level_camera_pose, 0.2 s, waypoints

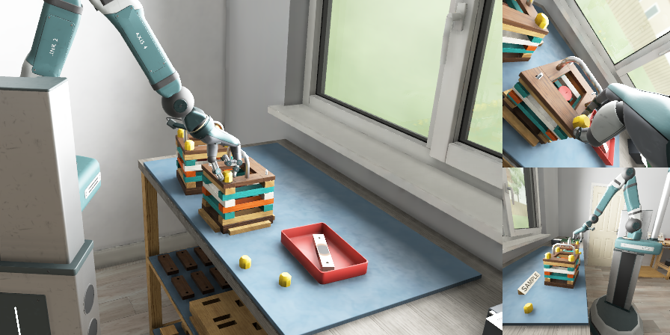R -45 539 1251, 13 98 -13, 86 -5 50, 11, tips 14 28 124, 16 65 124, 7 43 71. Base. Camera 714, 1 38 92, 100 -3 0
R489635563513598487586495550011t500500500i500500500m500500500 B500500500

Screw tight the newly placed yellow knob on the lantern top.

R489635563503599513599495511000t502512498i501491498m500500498
